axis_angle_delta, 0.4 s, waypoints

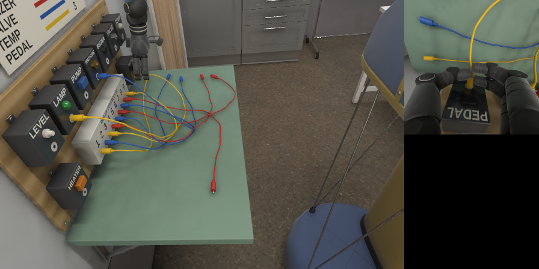R 862 -403 890, 15 1 -99, -13 99 -1, 0, tips 0 -11 159, 15 9 159, -15 14 161. Base. Camera 534 523 1410, 10 -73 -67, -99 -5 -9

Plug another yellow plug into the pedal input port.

position: 0.0 0.0 0.0; rotation: 0.15 -0.99 0.09 0.2; gripper: 1.7; thumb: 0.0 -1.1 0.1; index: 0.0 1.1 0.1; middle: 0.0 0.7 -0.1
base: 0.0 0.0 0.1
